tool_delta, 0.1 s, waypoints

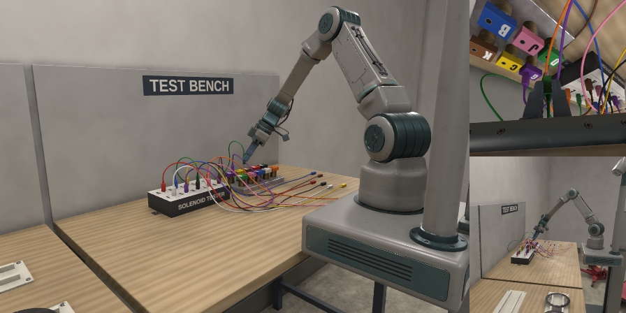R 42 245 1198, -54 84 2, 1 3 -100, 11. Base. Camera 377, 0 20 98, 100 1 0

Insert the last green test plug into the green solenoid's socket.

R508500513500497504489 B500500500
